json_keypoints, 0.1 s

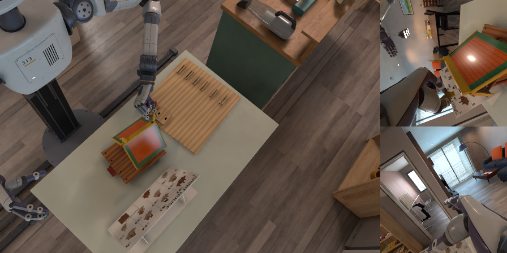R 507 -299 619, 60 74 -30, 80 -58 14, 96, tips 15 -12 123, 21 106 124, 4 106 125, -13 107 122, -28 104 102. L 489 182 325, 82 -12 -56, 15 99 -1, 4, tips 16 -32 125, 16 -59 126, 7 -44 66, -10 -41 59, -20 -38 54. Base. Camera 838 -230 1581, -15 36 -92, 76 64 13
{"right": {"points": [435.8, -388.0, 654.7, 461.1, -264.8, 610.5, 553.8, -332.6, 626.7], "thumb": [14.9, -12.0, 123.1], "index": [21.1, 105.6, 124.2], "middle": [3.9, 106.3, 125.3], "ring": [-12.6, 106.7, 121.6], "little": [-28.1, 104.4, 102.2]}, "left": {"points": [391.0, 197.4, 391.6, 491.2, 194.2, 324.6, 487.7, 170.6, 324.7], "thumb": [15.6, -32.5, 124.6], "index": [15.6, -58.6, 126.0], "middle": [6.7, -43.9, 66.2], "ring": [-9.7, -41.2, 58.8], "little": [-20.4, -37.8, 54.2]}, "base": [0.0, 0.0, 0.000]}

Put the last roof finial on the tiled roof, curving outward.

{"right": {"points": [435.7, -388.4, 654.7, 461.0, -265.2, 610.5, 553.7, -333.0, 626.7]}, "left": {"points": [390.2, 197.2, 388.3, 490.3, 191.7, 321.6, 487.2, 171.9, 321.7], "thumb": [16.1, -42.5, 121.6], "index": [17.2, -48.1, 122.8], "middle": [6.6, -43.9, 66.7], "ring": [-9.9, -41.5, 58.5], "little": [-20.3, -38.6, 54.2]}, "base": [0.0, 0.1, 0.001]}
